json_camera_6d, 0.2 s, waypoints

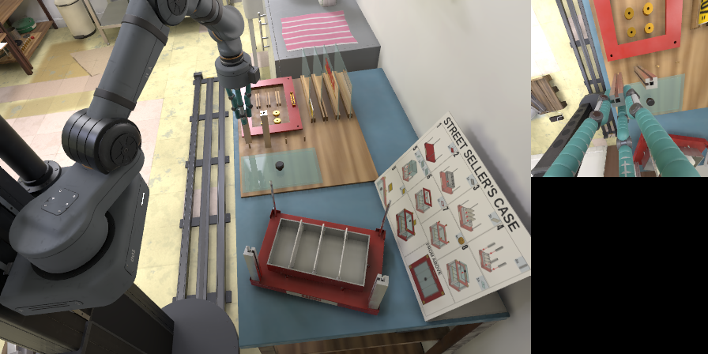R -69 -193 1078, 10 63 77, 80 -51 31, 25. Base. Camera 875, -10 -62 -77
{"arm": {"position": [-0.069, -0.193, 1.078], "rotation": [-0.585, -0.592, 0.554, 0.805, -0.509, 0.306], "gripper": 0.025}, "base": [0.000, 0.000, 0.000]}

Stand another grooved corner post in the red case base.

{"arm": {"position": [-0.059, -0.184, 1.024], "rotation": [-0.847, -0.362, 0.390, 0.523, -0.698, 0.489], "gripper": 0.000}, "base": [0.000, 0.001, 0.000]}
